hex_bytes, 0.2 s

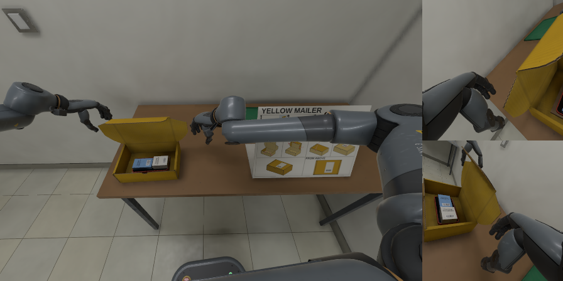R -37 476 442, -9 100 2, -67 -8 74, 52, tips 17 12 123, 27 81 125, 6 81 125, -16 81 121. L -451 450 493, 11 99 2, -36 6 -93, 52, tips 17 -13 124, 27 -81 124, 6 -81 125, -16 -81 121. Base. Head -7 49. Camera 1377, 0 75 66, 100 0 0

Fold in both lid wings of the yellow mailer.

71D95D7A27E57E99B773C8008008008008008008008008008008008007FB8088037F87E87CD760800800800800800800800800800800800800800800800800800
